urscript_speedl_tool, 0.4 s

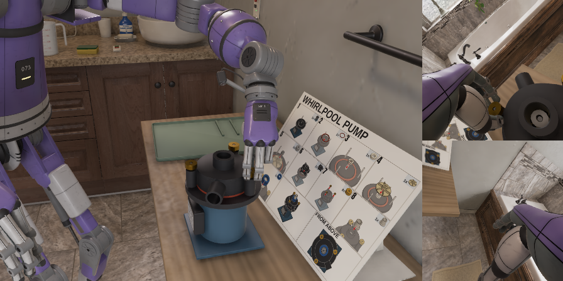R -286 374 400, 0 100 0, 89 0 -45, 96, tips 15 -12 123, 21 106 124, 4 106 125, -13 107 122. L 85 394 647, 0 100 0, 4 0 100, 22, tips 16 -28 124, 25 -65 125, 5 -65 125, -10 -43 55. Base. Camera 596, 0 45 89, 100 -1 0

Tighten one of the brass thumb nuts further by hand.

speedl(in_tool([0.000, 0.000, 0.000, 0.00, 0.00, 0.00]), a=5) # right
rq_move(0) # right
set_thumb([0.000, 0.000, 0.000]) # right
set_index([0.000, 0.000, 0.000]) # right
set_middle([0.000, 0.000, 0.000]) # right
set_ring([0.000, 0.000, 0.000]) # right
speedl(in_tool([0.002, 0.000, 0.001, -0.01, 0.00, -1.20]), a=5) # left
rq_move(185) # left
set_thumb([0.000, 0.003, 0.000]) # left
set_index([0.001, -0.006, 0.000]) # left
set_middle([0.000, -0.004, 0.000]) # left
set_ring([0.000, 0.000, 0.000]) # left
set_base([0.000, 0.000, 0.000])
